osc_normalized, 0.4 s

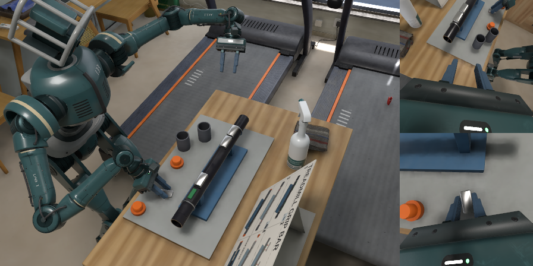R 476 -118 30, 55 16 -82, 27 -96 0, 26. L 483 382 218, 18 -67 -72, -97 -26 -1, 40. Base. Camera 998 -666 1082, -38 58 -72, 87 48 -7

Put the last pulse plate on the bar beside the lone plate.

[0.009, -0.011, 0.155, 0.000, 0.001, 0.056, 0.72, 0.000, 0.000, 0.000, 0.000, 0.000, 0.000, 0.27, 0.000, 0.000, 0.000]
